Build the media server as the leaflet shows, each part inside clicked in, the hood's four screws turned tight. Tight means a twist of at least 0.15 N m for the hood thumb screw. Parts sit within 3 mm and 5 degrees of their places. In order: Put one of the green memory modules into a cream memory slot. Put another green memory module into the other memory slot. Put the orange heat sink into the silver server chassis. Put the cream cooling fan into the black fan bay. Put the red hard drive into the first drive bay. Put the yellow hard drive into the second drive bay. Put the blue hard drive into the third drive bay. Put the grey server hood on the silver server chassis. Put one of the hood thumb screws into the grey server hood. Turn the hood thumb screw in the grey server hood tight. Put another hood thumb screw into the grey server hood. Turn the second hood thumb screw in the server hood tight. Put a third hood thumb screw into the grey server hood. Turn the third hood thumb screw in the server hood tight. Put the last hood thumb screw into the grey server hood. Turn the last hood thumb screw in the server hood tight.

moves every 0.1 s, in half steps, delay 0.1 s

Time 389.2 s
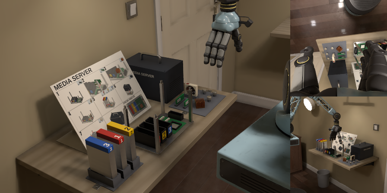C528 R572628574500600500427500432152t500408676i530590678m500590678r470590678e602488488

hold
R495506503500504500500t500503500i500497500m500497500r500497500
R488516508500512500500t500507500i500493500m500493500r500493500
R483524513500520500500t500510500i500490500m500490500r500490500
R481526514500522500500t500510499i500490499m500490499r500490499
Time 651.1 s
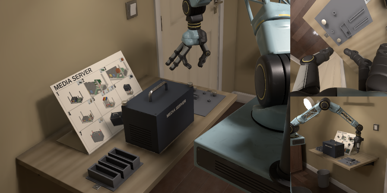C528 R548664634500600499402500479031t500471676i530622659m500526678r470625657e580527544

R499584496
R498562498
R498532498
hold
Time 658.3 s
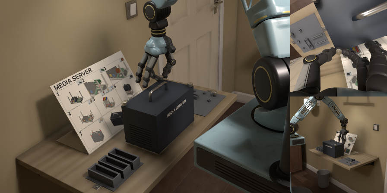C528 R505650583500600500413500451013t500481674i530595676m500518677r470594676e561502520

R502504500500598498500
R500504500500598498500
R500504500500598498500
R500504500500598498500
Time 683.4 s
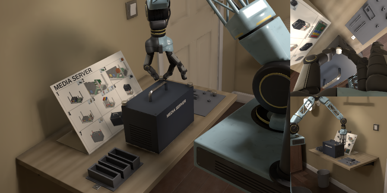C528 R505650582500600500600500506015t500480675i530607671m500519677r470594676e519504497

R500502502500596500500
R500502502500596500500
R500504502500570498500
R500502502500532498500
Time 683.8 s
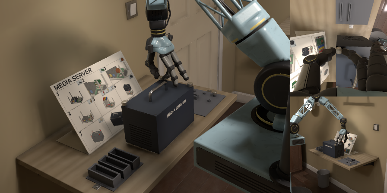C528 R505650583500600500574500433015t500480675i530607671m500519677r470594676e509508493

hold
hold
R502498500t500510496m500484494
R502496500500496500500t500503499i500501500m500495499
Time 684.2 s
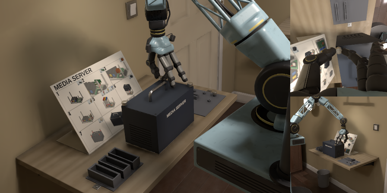C528 R505650583500600500568500427015t500480675i530607671m500519677r470594676e507509492

R502494502500490500500t500499500m500501500
R500494502500482500500
R500496500500452502500m500500499
R500500498500422502500t500499500i500499501m500500499
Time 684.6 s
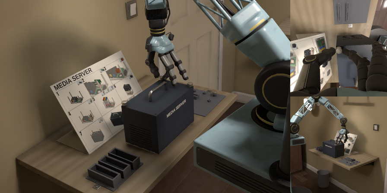C528 R505649583500600500577500436019t500479675i530607671m500521678r470594676e508508492

R502500498500406500500t500496500i500500501m500502500r500502499
R500500500500402500500t500493500i500507495m500506500r500512494
R498500498498402500500t500493500i500509494m500505500r500517491
R500498500500402502500t500495500i500507495r500521488
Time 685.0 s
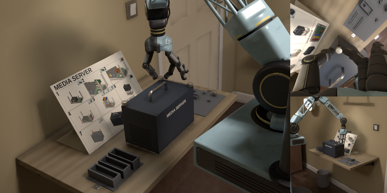C528 R505649583500600500600500492024t500476675i530608670m500523678r470597675e517504496

R502500498500402502500t500498500i500511491m500501500r500515491
R502500498500402500500i500510491r500512491
R500500500500402500500i500507494r500508494
R500500500500402502500i500506495
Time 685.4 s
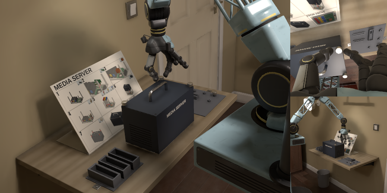C528 R505649582500600500578500562031t500471676i530619662m500526678r470620662e526501500

R502498500498402502500r500505496
R502498498498402500500
R500500500500402500500
R500500500500402502500
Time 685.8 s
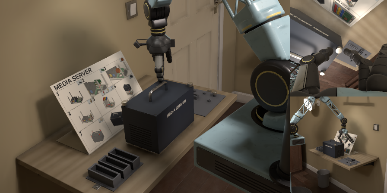C528 R505649582501600500505500600031t500471676i530625657m500526678r470624658e534500505

R502500500500402502500r500502498
R502500500500402502500
R500500500500402500500
R500500500500402500500
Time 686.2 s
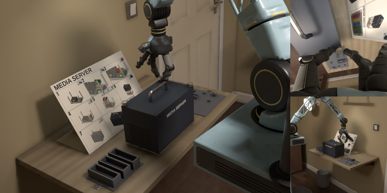C528 R505649583500600500435500576031t500471676i530625657m500526678r470623659e543499509

R500500500500402500500
R500500502500402502500
R500500502500402502500
R502500502500402500500
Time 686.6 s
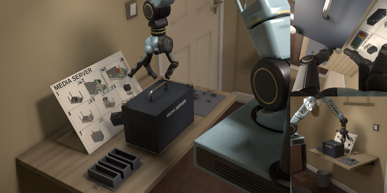C528 R505649583500600500401500511031t500471676i530625657m500526678r470623659e551499513

R500500500500402500500
R498498500500404500500
R500498500500404500500
R500500500500402502500
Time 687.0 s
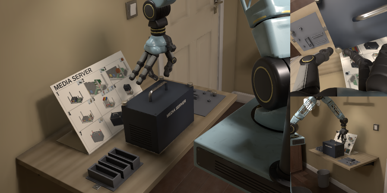C528 R505648583500600500419500441031t500471676i530625657m500526678r470623659e559501518

R500502500500424502500
R500500500500464500500
hold
hold
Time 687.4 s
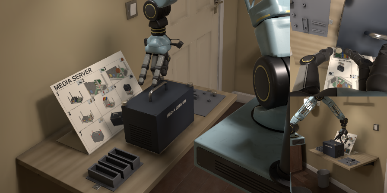C528 R505649583500600500453500412031t500471676i530625657m500526678r470623659e566503522

hold
hold
R500502500500498500500t500501500m500499500r500502498
R502504500t500504500m500496500
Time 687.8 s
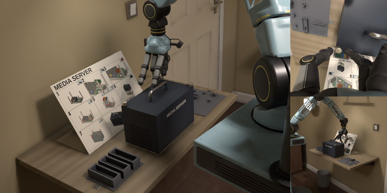C528 R505649583500600500452500412031t500471676i530625657m500526678r470623659e566503521

hold
R500502500500502500500t500504500m500496500
Rt500504500m500496500
R500500500500500500500t500504500m500496500
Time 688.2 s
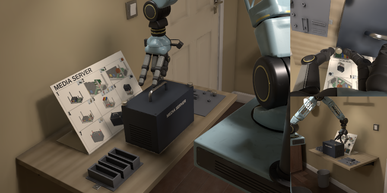C528 R505649583500600500453500412023t500475675i530625657m500522678r470622659e566503522

R500500500500500500500t500504500m500496500
R500500500500508500500t500504500m500501500
R502500500500524500500t500499500m500499500
R502502500500544500500t500504498i500498501m500491497r500501499
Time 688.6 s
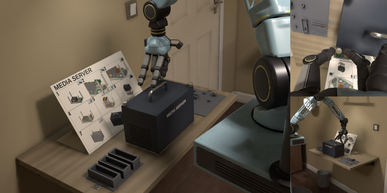C528 R505649583500600500451500413019t500478676i530625657m500520678r470622659e565503522

R500502498500570500500t500509496i500495505m500481493r500497502
R500500500500590500500t500514494i500492506m500476490r500493505
R500500500500598500500i500492506m500478491r500492506
R502500500500598498500i500492506r500495504
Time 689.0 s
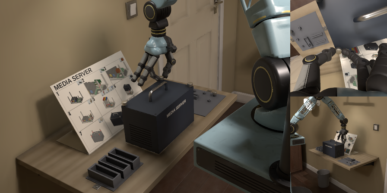C528 R505650583500600500411500455015t500479675i530619662m500518677r470614666e560501519

R502498500498600498500i500492506r500498502
R502498500500600500500i500492505
R502500498500600500500i500492505r500499501
R502500498500600498500i500492505r500498501
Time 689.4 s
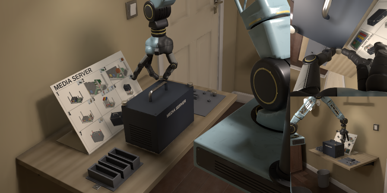C528 R505650583500600500402500520015t500480675i530610668m500518677r470609670e551500514

R502502498500598498500i500492505r500498501
R502502498500598498500i500492505
R502502498500600500500
R502502498498600500500e467502485
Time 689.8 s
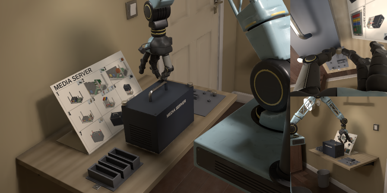C528 R505650583500600500451500587015t500480674i530600674m500519677r470603674e542499509

R501502496498600498500
R501504496498600498500
R501502496500598498500
R501502496500598500500
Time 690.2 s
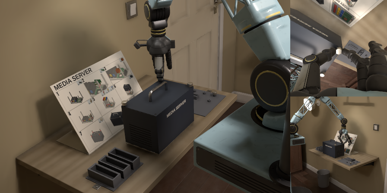C528 R505650583500600500515500599015t500480674i530598675m500519677r470602674e534500505

R500502498500600500500
R500502498498600498500
R500502498498598498500
R500502498500596500500
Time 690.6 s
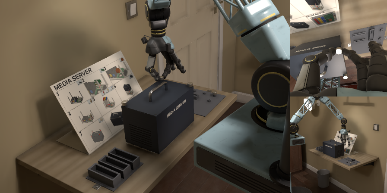C528 R505650583500600500584500553015t500480674i530598675m500519677r470602674e525502501

R500502498500596500500
R500502498500596498500
R498502498500594498500
R498502500500594500500
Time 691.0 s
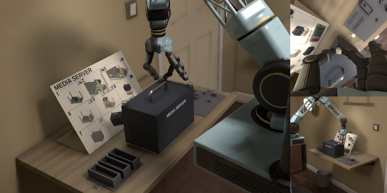C528 R505650583500600500599500483015t500480675i530598675m500518677r470602674e516505497

R500502500500594500500
R500502500500574500500
R500502500500536500500
hold
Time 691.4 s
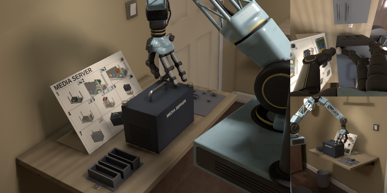C528 R505650583500600500572500430015t500480675i530598675m500518677r470602674e508508493

hold
R498498500t500510497m500484494r500504497
R500496500500496500500t500503499m500494498r500502499
R500494500500490500500t500499500m500501500r500501500
R500494500500482500500
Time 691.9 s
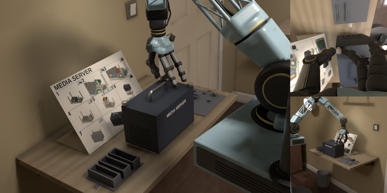C528 R505649583500600500572500430016t500479675i530598675m500519678r470601674e508509493

R500494500500454500500t500499500
R500498498500422500500m500500499r500499500
R500500498500406500500t500496500i500505497m500503500r500504498
R500500500500406500500t500495500m500506500r500503499
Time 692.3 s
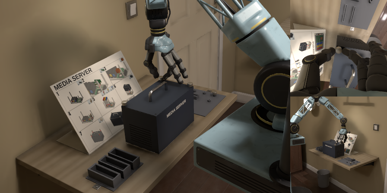C528 R505649583500600500591500459019t500478675i530598675m500520678r470602674e512506494

R500500498500404502500i500506497m500505500
R500498498500402502500i500513492m500503500r500511492
R502498498500402500500t500498500i500516490r500508494
R500500500500402500500t500498501i500513491r500514489
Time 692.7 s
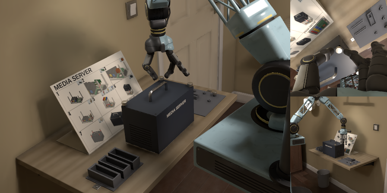C528 R505649582500600500595500531029t500473675i530606671m500526678r470606672e521502498

R500500500498402500500i500511491
R502500500498402502500i500508493r500510492
R502500500500402502500r500507495
R502498500500402502500
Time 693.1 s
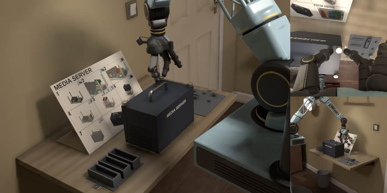C528 R505649582500600500548500588031t500471676i530621660m500526678r470613666e530500503

R500498498500402500500m500501501r500506496
R502500500500402500500i500501499r500505496
R502500500500402502500m500501500r500506495
R502500502500402502500r500506494
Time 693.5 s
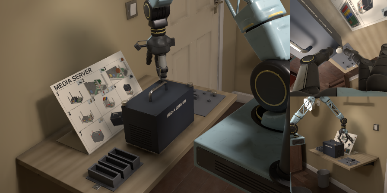C528 R505649582500600500475500597032t500471676i530624657m500527678r470619662e539499507

R502500502500402500500
R498500500500404500500
R500500500500434500500r500505496
Rr500505496
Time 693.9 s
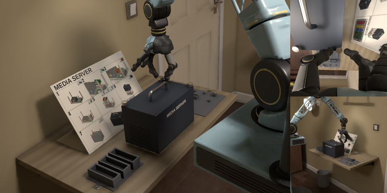C528 R505649583500600500416500554032t500471676i530625657m500527678r470620661e547499511

hold
R498500500
R500500500498500500500t500501500
R500504500t500505500m500496500
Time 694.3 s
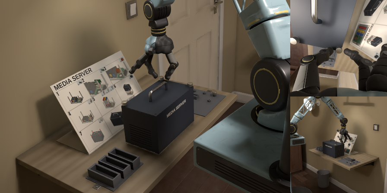C528 R506649583500600500410500544032t500471676i530625657m500527678r470624657e548499512

R498508502500498500500
R498506502t500505500m500496500
R498502500500502500500t500505500m500496500
R500500500t500505500m500496500
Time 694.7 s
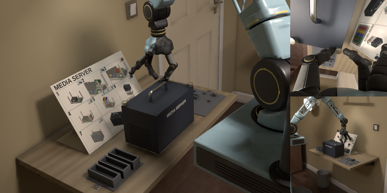C528 R505650583500600500410500543024t500476676i530625657m500523678r470625657e548500513

R500500500500498500500t500505500m500496500
R500500500500500500500t500499500m500496500
R500500500500506500500t500505498m500494498
R500502500500520500500t500520491i500495504m500471486r500497503
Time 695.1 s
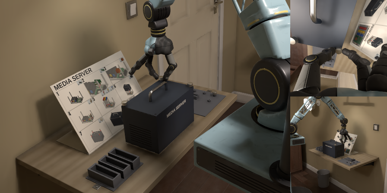C528 R505650583500600500410501544019t500478676i530625657m500520678r470625657e548500513

R500502500500540500500t500534482i500493506m500453471r500493506
R500502500500564500500t500539477i500493506m500446462r500492506
R500502500502586500500i500492506r500492506
R500500500502598500500i500492506r500492506
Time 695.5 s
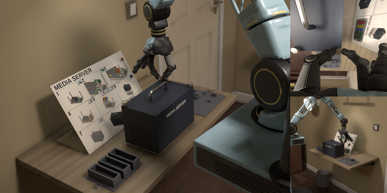C528 R505650583500600499427501568014t500481675i530619662m500518677r470619662e544500511

R500500500500602500500i500492506r500492505
R500500500500600500500i500492505r500492505
R500500500500600498500i500492505r500492505
R500500500500600498500i500492505r500492505
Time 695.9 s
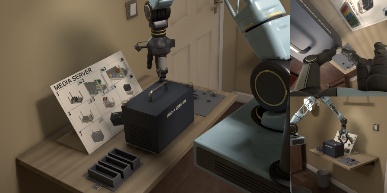C528 R505650583500600500494500600014t500481675i530610668m500518677r470609669e536500507

R500500500500600500500t500537479i500492505r500492505
R500500500500600500500i500492504r500492504
R500500500500596498500
R500500500500566498500
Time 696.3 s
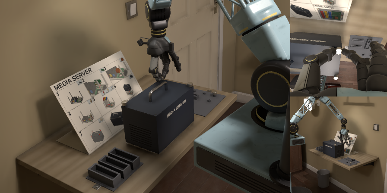C528 R505650583500600500565500576014t500481675i530600674m500518677r470600674e527501502

R500500500500528500500i500497501r500497501
hold
hold
R500500500500522500500
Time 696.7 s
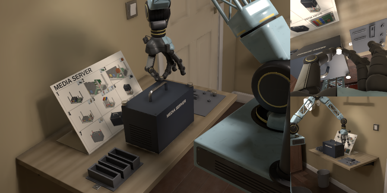C528 R505650583500600500584500554014t500481675i530595676m500518677r470595676e524502500

R502500502500548500500
R500500502500574498500
R500500500500584498500
R500500500500558500500
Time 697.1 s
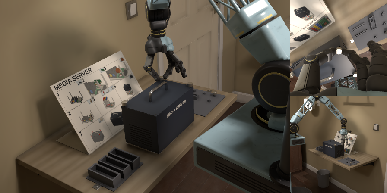C528 R505650583500600500597500525014t500481675i530595676m500518677r470595676e520504499

hold
hold
hold
R502500500500524500500
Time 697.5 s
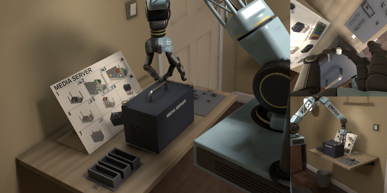C528 R505650583500600500600500500014t500481675i530595676m500518677r470595676e516505497

R502500500500550500500
R500500500500574500500
R500500500500584500500
R502500502502558500500
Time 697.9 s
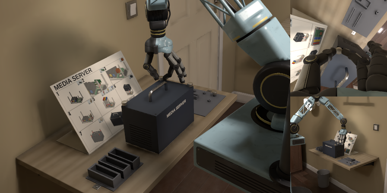C528 R505650582500600499595500468013t500481675i530595676m500518677r470595676e512506495

R503500505502524500500
hold
hold
Rt500528486m500457474
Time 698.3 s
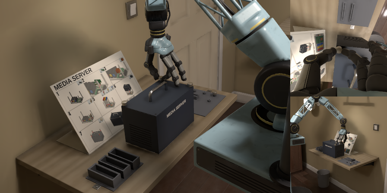C528 R504650582500600500584500445013t500482674i530595676m500518677r470595676e509508493

Rt500510496m500483494
R505500505t500499500m500499500
Rm500501500
R505502505500500500500
Rt500500499
Rt500498500m500502500
